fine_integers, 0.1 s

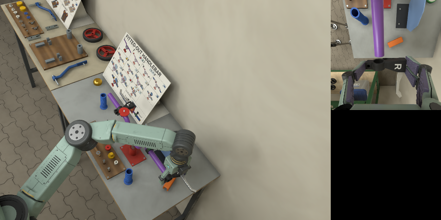R 787 -116 207, 0 0 -100, 100 0 0, 93. Base. Camera 354 -441 1263, 44 45 -78, 82 -56 14
78726,-11620,20650,22265,22158,20,9276,0,0,0

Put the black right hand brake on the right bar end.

78851,-11404,20649,22303,22196,-89,8340,-4,-12,-2
